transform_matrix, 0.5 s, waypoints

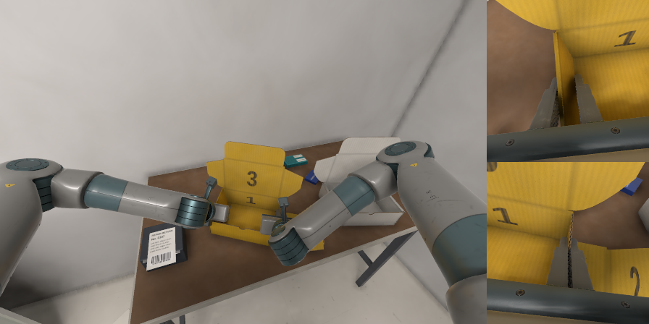R 562 -174 42, 78 -18 -60, -23 -97 -1, 2. L 602 45 37, 61 -19 -77, -29 -96 1, 23. Base. Camera 142 -7 615, 79 -6 -61, -8 -100 0
right matrix: 0.582 -0.234 0.779 0.562 -0.147 -0.972 -0.183 -0.174 0.800 -0.008 -0.600 0.042; gripper: 0.002
left matrix: 0.734 -0.289 0.614 0.602 -0.217 -0.957 -0.191 0.045 0.643 0.007 -0.766 0.037; gripper: 0.023
base: 0.000 0.000 0.000

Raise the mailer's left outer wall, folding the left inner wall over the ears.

right matrix: 0.571 -0.242 0.784 0.563 -0.140 -0.970 -0.198 -0.176 0.809 0.003 -0.588 0.040; gripper: 0.000
left matrix: 0.734 -0.293 0.612 0.602 -0.224 -0.956 -0.189 0.047 0.641 0.002 -0.768 0.037; gripper: 0.009
